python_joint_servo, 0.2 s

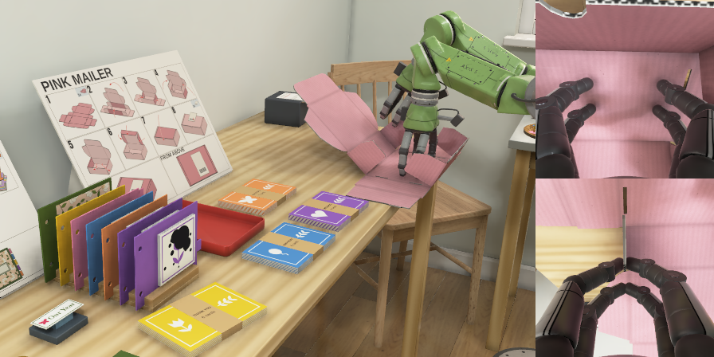R joints -13 -7 37 90 135 117 63, 555 -118 866, 43 -1 -90, 2 100 0, 0, tips 18 -6 146, 18 7 146, -18 5 146, -18 -4 146. L joints -25 -19 67 54 44 -126 -22, 445 28 798, 1 0 -100, 3 100 0, 75, tips 19 45 146, 18 -46 146, -18 -46 147, -18 45 147. Torso joints 682. Base. Camera 124 1471 1278, 41 -84 -34, -89 -45 2
right.servo_j([-0.223, -0.123, 0.638, 1.575, 2.352, 2.036, 1.101])
right.gripper.move(0.000)
right.move_thumb(0.018, -0.006, 0.146)
right.move_index(0.018, 0.007, 0.146)
right.move_middle(-0.018, 0.005, 0.146)
right.move_ring(-0.018, -0.004, 0.146)
left.servo_j([-0.438, -0.331, 1.164, 0.943, 0.771, -2.202, -0.384])
left.gripper.move(0.075)
left.move_thumb(0.019, 0.045, 0.146)
left.move_index(0.018, -0.046, 0.146)
left.move_middle(-0.018, -0.046, 0.147)
left.move_ring(-0.018, 0.045, 0.147)
torso.move(0.682)
base.move(0.000, 0.000, 0.000)

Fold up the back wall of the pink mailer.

right.servo_j([-0.259, -0.256, 0.598, 1.742, 2.392, 1.881, 1.212])
right.move_thumb(0.018, 0.014, 0.134)
right.move_index(0.018, -0.022, 0.127)
right.move_middle(-0.018, -0.026, 0.126)
right.move_ring(-0.018, 0.027, 0.126)
left.servo_j([-0.435, -0.322, 1.136, 0.934, 0.760, -2.178, -0.396])
left.gripper.move(0.078)
left.move_thumb(0.018, 0.046, 0.147)
left.move_index(0.018, -0.049, 0.147)
left.move_middle(-0.018, -0.047, 0.146)
left.move_ring(-0.018, 0.045, 0.148)
torso.move(0.681)
